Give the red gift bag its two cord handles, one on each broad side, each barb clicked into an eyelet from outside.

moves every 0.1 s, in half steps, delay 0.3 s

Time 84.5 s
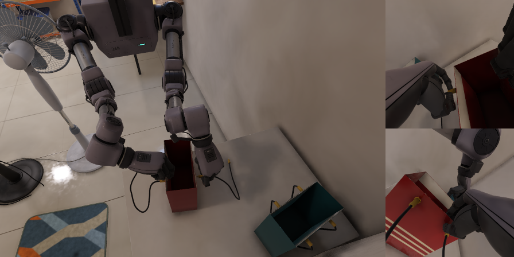C552 R475660331535592482593467512005t515535624i521555626m505556626r489540566l473538559e408634408 L507666331496600500459499591000t516464608i521447610m505455563r488457555l472460551e479640428

Rt501511496i499493497m500495497r500500499 L497500500
Rt502524489i499487494m500490493r500500497l500500498 L494500500
R500504500t504535481i499482491m500485490 L494500500
Rr500500497l500500497
Rt505534482i499482491m500485491r500500497
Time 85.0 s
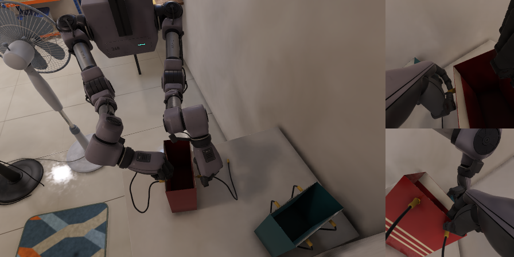C552 R475660331535592482593467512000t515538624i521550625m505552624r489540564l473538558e408634408 L506666331496600500459499591000t516464608i521446610m505455563r488457555l472460551e478640428

Rl500500498
Rr500500497l500500498
hold
Rm500485492r500501497l500501498 L497500500t504484492i499516488
L494500500t505481490i499518486
L493500498
Rt506534482r500501499l500501498 Li499519485
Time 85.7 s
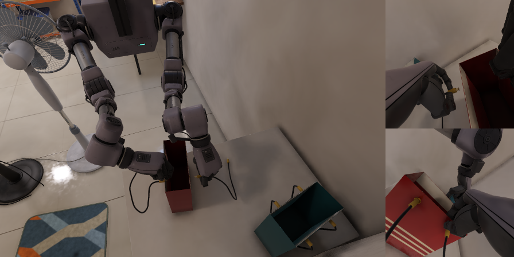C552 R475660331535592482593467512000t514539624i521550625m505551624r489540559l473538554e408634408 L506666331496600500459499591000t516464608i521446610m505455563r488457555l472460551e478640428

L494500500
hold
L492502500
hold
hold
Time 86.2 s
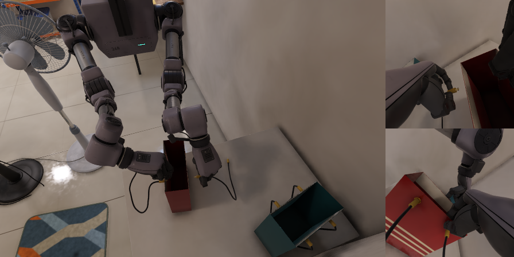C552 R475660331535592482593467512000t515538624i521550625m505551624r488542556l472539551e408634408 L506665331496600500459499591000t515463607i521446610m505455563r488457555l472460551e478640428

hold
L493500498500502500500
L490500498
L489500500500502500500
L486500500
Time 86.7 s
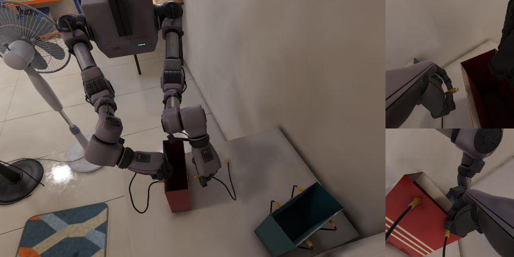C552 R475660331535592482594467512000t515538624i521549625m505551624r488542556l472539551e408634408 L505666330496600500459499591000t515463607i521446610m505455563r488457555l472460551e478640428

L486500500500500500500
L486500500500496500500
L484500501500496500500
L484502501500496500500
Ri499484493m500487493r500501499l500501500 L486502500
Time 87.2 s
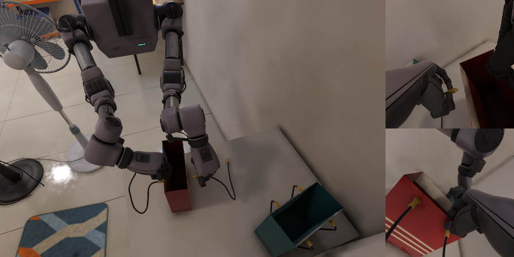C552 R474660331535592482594467512000t515538624i521549625m505550624r488542556l472539551e408634408 L504665330496600499459499591000t515463607i521446610m505455563r488457555l472460551e477640428

hold
hold
hold
L486502497501506501500
L485502495500512503500
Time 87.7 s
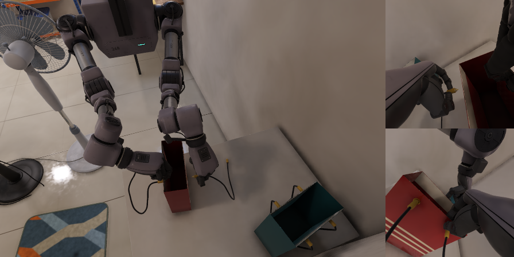C552 R474659331535592482594467512000t514537624i520548625m505550624r488543555l472540551e408634408 L503665331497600499456499590000t514463607i521446610m505455563r488457555l472460551e476641428

L487502495500514503500
L489504497500514503500
L490504498500514503500
L489504497498516504500
L490504495498516504500
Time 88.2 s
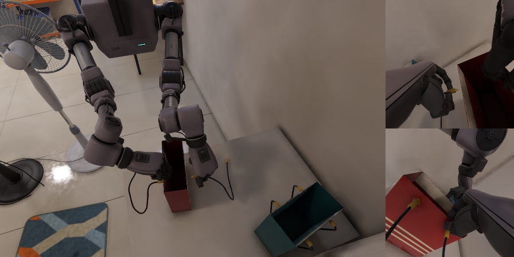C552 R474659331534592482594467512000t515537624i520548625m505550624r488543555l472540551e408634408 L503665330495600500463498593000t514463607i521446610m505455563r488457555l472460551e477640427

L490504495500514503500
Rt507536481i499484492m500489493 L490504498500510503500
hold
hold
hold
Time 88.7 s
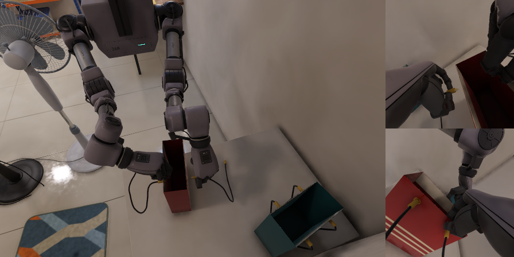C552 R474660331534592482594467512000t515537624i520548625m505549624r488543555l472540551e408634408 L503665329492600500474498597000t514463607i521446609m505455563r488457555l472460551e479639427

L496504501
L501504501
L507504502
L510502502
L510502502501500499500
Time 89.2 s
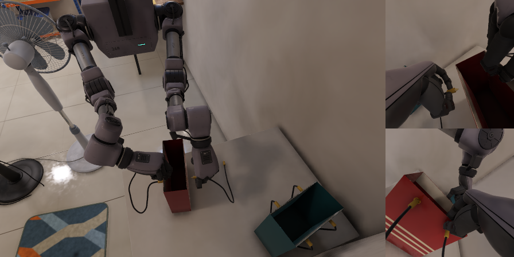C552 R474660331535592482594467512000t515538624i521549625m505550624r488543555l472540551e408634408 L503665329492600500475498597000t514463607i521446610m505455563r488457555l472460551e480639427

L510500502
hold
L507500502
Ri498481491m500487493
hold
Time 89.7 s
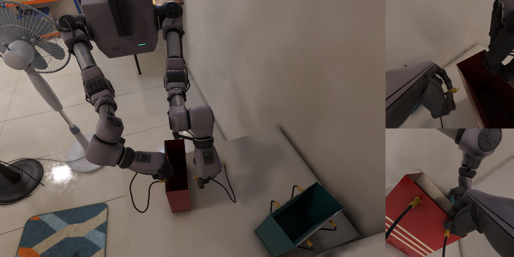C552 R475660331535592482593467512000t515539624i521550625m505551624r488543555l472540551e408633408 L505665329492600500475498597000t516463608i521446610m505455563r488457555l472460551e481639427

R500500500 L500500500
hold
hold
hold
Rt505529486i499484492m500489494 Lt506484492i499517487
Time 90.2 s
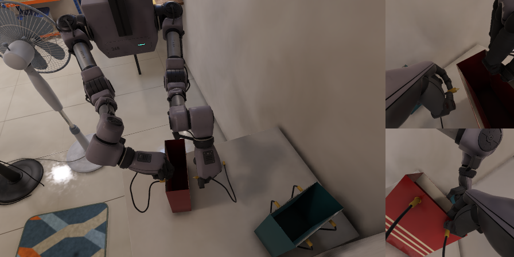C552 R475660331535592482594467512000t515539624i521550625m505551624r488543555l472540551e409633408 L505665329492600500475498597000t516463608i521446610m505455563r488457555l472460551e481639427

Rt502513495i499493497m500495498 L503500500t502493497i499508495
R497502500t500499500i500501500m500501500 L506500500t500501500i500501500
Li500499500
Rt500499500
Ri500500499m500500499 L501502501t500500499i500499500
Rt500498500i500501500m500502500 Lt500502500i500497500
Rt500494500i501507500m500506500r500499502l500499502 Lt500506500i501492500m500501502r500501502l500501502
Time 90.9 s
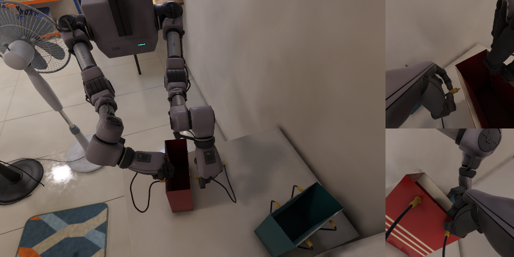C552 R475660331535592482593467512001t515537624i521553626m505553625r488543555l472540551e408634408 L505665329492600500475498597000t516465608i522445610m505455563r488457555l472460551e481638427

Rt500489500i501513499m500511500r500499505l500499504 Lt500509501i501489500m500501506r500502506l501502505
Rt500493500i501510499m500510500r500499505l501498505 Lt500506501i501493500m500502507r500503507l501503506
Rt500498501i500505500m500505501r500499505l500498505 Lt500501500i500498500m500500506r500502506l500501505
Rm500500501r500499505l500499504 Lm500499505r500500504l500500504
Rt500502500r500499505 L500498500m500499504r500500503l500500502
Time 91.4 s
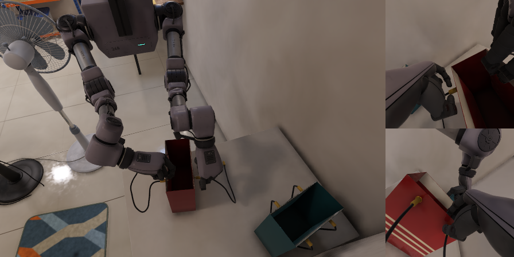C552 R475660331535592482593467512021t515528624i522564625m505565625r488542560l473538556e408634408 L506666330492600500475498597013t516473609i523435610m505457569r489460562l473462556e482639427

R500486500 L500476500
R500468500l500500501 L501448501499502501500l500500501
R501452501 L514438512497512503500
R503444506503500500500 L530446526497522503500
R504446519510496499500 L538472538497530500500
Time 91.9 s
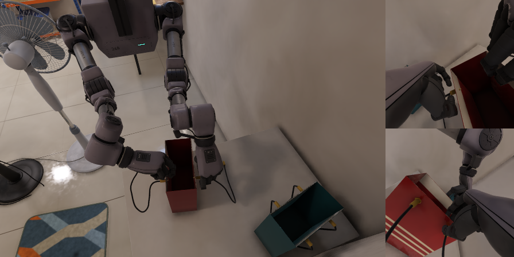C552 R475656331535592483593467512019t515530624i522564625m505564626r489540566l473538559e408633408 L506658330491600500477498597011t516472608i522435610m505456574r489460566l473462559e482637426

R500458530517494501500 L537498542496536498500
R496468537521494502500 L534516545497540497500
R497478541523494501500 L530524543499540496500
R499484540523496501500 L527528540497540494500
R497486535523498501500 L523532539499540493500
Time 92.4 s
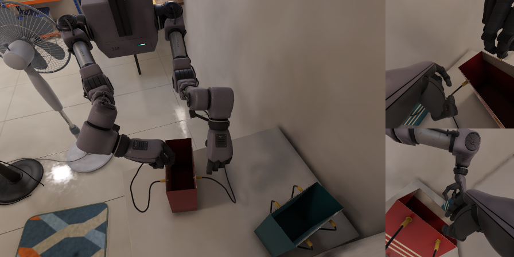C552 R475644339535594496593466511019t515530624i522564625m505564626r489540566l473538560e409629407 L515655340493600499508502600011t516472608i522435610m505456574r489460566l473462560e492642430

R496484531520498501500 L521534537500540492500
R493484528517498501500 L523534536500540492500
R494488525516496502500 L522536535499540493500
R495490524514496503500 L520538533499540493500
R494490522511496503500 L522542532499540496500
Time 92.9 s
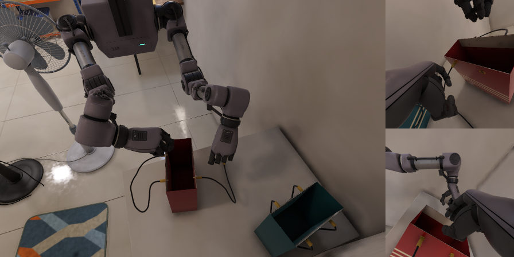C552 R474640347535593512593464507019t515530624i522564625m505564626r489540566l473538560e409631408 L521663350500600499541501591011t516472608i522435610m505456574r489460566l473462560e501649436

R495492521510496502500 L522540532497540497500
R497494517508496503500 L522542532496540496500
R495494513507496502500 L522544529494538497500
R497496508504498502500 L522546529494536500500
L520546528493536501500
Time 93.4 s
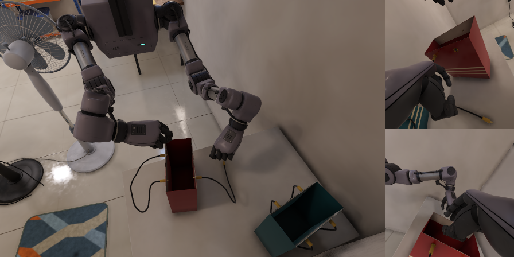C552 R473637354532592522594466507019t515530624i522564625m505564626r489540566l473538560e409632408 L527674358504600495572500569011t516472608i522435610m505456574r489460566l473462560e509652441

L520552528491534503500
L520554525489530502500
L515560519491524503500
L511562512494518503500
L507560504496512501500
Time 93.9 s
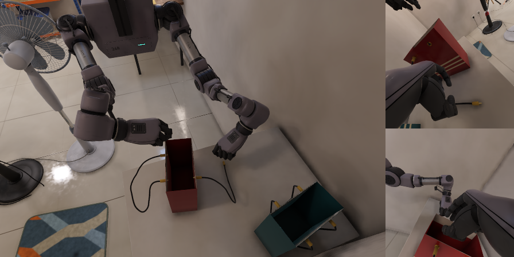C552 R472637355531592524594466507019t515530624i522564625m505564626r489540566l473538560e409632408 L533688365501599486591505542011t516472608i522435610m505456574r489460566l473462560e515654447

L503554500
L499544499
L499534499
L500520497
R500500500
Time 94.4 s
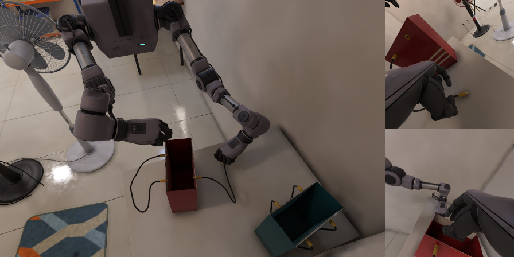C552 R472637355531592524594466507019t515530624i522564625m505564626r489540566l473538560e409632408 L534703367498599483594508532011t516472608i522435610m505456574r489460566l473462560e516654446

hold
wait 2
L500504500
L500508500
L497508500
L497508500499502501500
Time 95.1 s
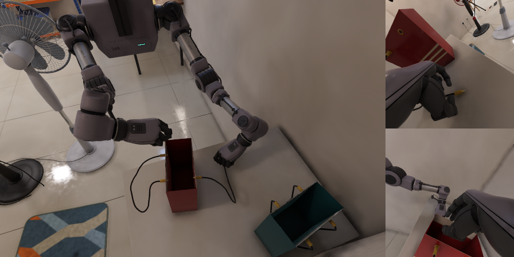C552 R472637355531592524594466507019t515530624i522564625m505564626r489540566l473538560e409632408 L534706367498599483594507533011t516472608i522435610m505456574r489460566l473462560e515653446

L499510499
L500510497
L499508499
L497510500
L497510500
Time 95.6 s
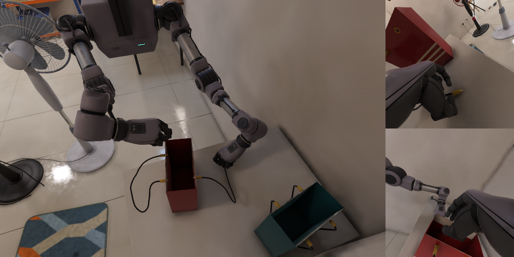C552 R472637355531592524594466507019t515530624i522564625m505564626r489540566l473538560e409632408 L534708366497598482594508532011t516472608i522435610m505456574r489460566l473462560e515652445

L500510500
L500510500
L500510500
L500508500
L500506500
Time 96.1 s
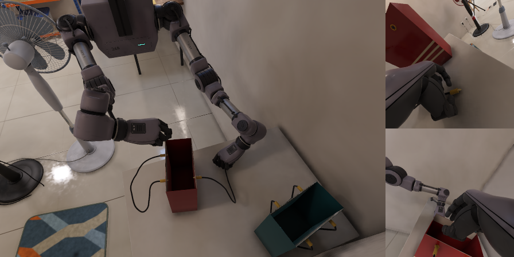C552 R472637355531592524594466507019t515530624i522564625m505564626r489540566l473538560e409632408 L533711366497598482594508532011t516472608i522435610m505456574r489460566l473462560e515652444

L500506500499500499500
L500508500
L500508500
L499500501
Lt499501502
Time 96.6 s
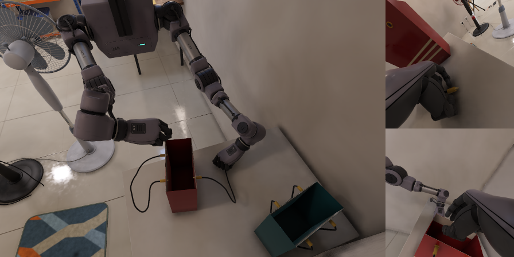C552 R472637355531592524594466507019t515530624i522564625m505564626r489540566l473538560e409632408 L534713366498598482595508532011t516472608i522435610m505456574r489460566l473462560e515651444

L499500501
hold
hold
hold
L499498499t500498500i500503500
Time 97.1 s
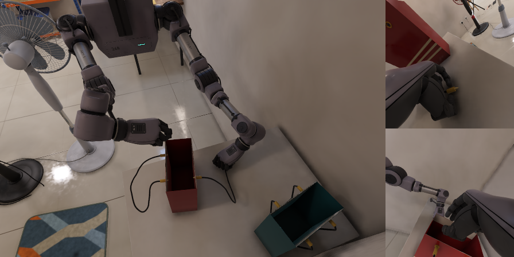C552 R472637355531592524594466507019t515530624i522564625m505564626r489540566l473538560e409632408 L534713366498598482595508532011t515471608i522435610m505456574r489460566l473462560e515652444

L500496497t500495500i500505500
L500496497i499505500
Li499505500
Lt500498500i499505500
Lt500498500i500505500
Lt500497500i500506500
Lt500499499i500503498
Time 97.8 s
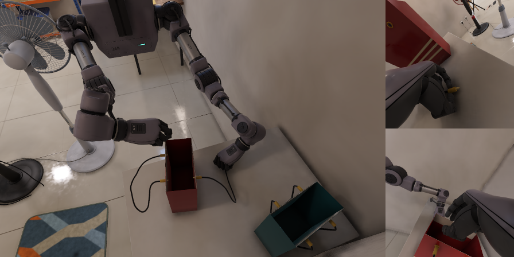C552 R472637355531592524594466507019t515530624i522564625m505564626r489540566l473538560e409632408 L534712366498598482595508532002t516467608i522442610m505456574r489460566l473462560e515651444

Lt501494496i499506495m500500498r500499498l500500498
Lt502488493i499510492m500500497r500500497
Lt502487494i499510493m500500497r500500497l500500497
Li499511493m500500497r500500497
Li499512493m500500497r500500497l500500498
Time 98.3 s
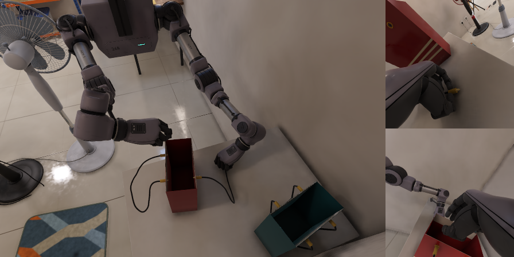C552 R472637355531592524594466507019t515530624i522564625m505564626r489540566l473538560e409632408 L534712366498598482595508532000t515465608i521446609m505456573r489460564l473462559e515651444

Lm500500497r500500497l500500498
R500502500 L500496500m500500497r500499497l500500498
R501516499 L499476499
R503532500 L500454497501498501500m500500497r500499498l500499498
R504540502 L499436496504492499500
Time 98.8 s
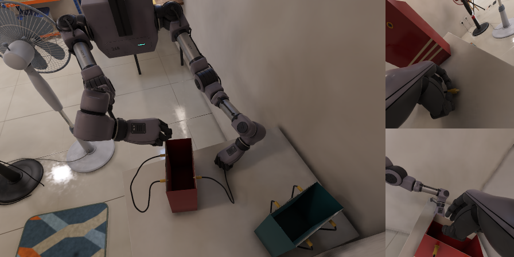C552 R472637355531592524594466507019t515530624i522564625m505564626r489540566l473538560e409632408 L533712366498598482595508532000t514464607i521447609m505456567r489459559l473462555e515651444

R506540500 L499430493509486497500t504488495m500499497r500499498l500499498
R501536499 L496442487511476498500
R501530499 L495456483514468498500
R500524500 L492468483514466498500r500499500l500499499
R500520500 L494470481514464498500
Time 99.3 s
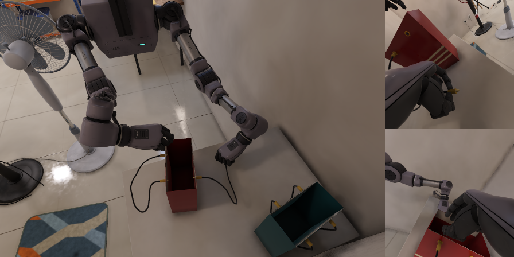C552 R473647355531592525594466507019t515530624i522564625m505564626r489540566l473538560e409636410 L533696364501599487590504542000t514463607i521446609m505455563r488458556l472461552e514653445

R500510500 L492472483513462496500
L492472483511462498500
L491470487511462498500
L490466490510462499500
L490464490509460497500
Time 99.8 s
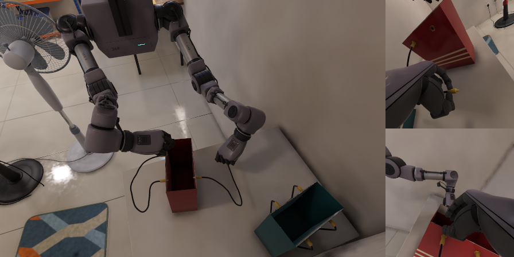C552 R473651355531592524594466507019t515530624i522564625m505564626r489540566l473538560e409638410 L532689360505600500573496568000t514463607i521446610m505455563r488457556l472460551e509653442

L492466491509462497500
L490466493507460499500
L490466495507460499500
L490470495506460497500
L492472494506458497500
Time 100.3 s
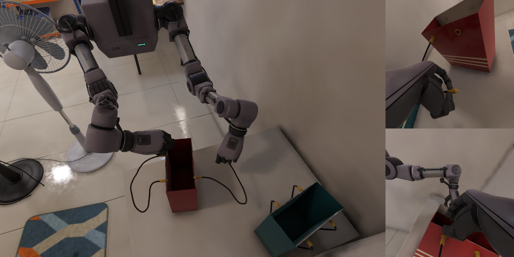C552 R473651355531592524594466507019t515530624i522564625m505564626r489540566l473538560e409638410 L529679358505599511543488589000t514463607i521446610m505455563r488457556l472460551e504654440

L492474497504458499500
L493476498503458497500
L493478498503458494500
L494480497503460494500
L494484497502464496500
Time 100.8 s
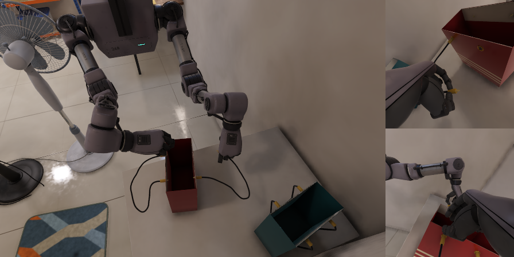C552 R473651355531592524594466507019t515530624i522564625m505564626r489540566l473538560e409638410 L527671357500599517506483598000t514463607i521446610m505455563r488457556l472460551e497653438

L496486498502468496500
L497488500500472494500
L496492498499478496500
L496494498499482496500
L499494501500486497500
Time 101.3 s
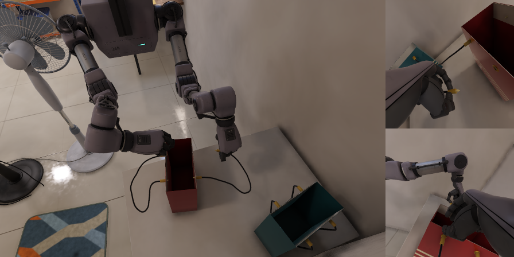C552 R473651355531592524594466507019t515530624i522564625m505564626r489540566l473538560e409638410 L525667357498598518471482594000t514463607i521446610m505455563r488457556l472460551e491653435

hold
Lt503487494i499513492
hold
hold
hold
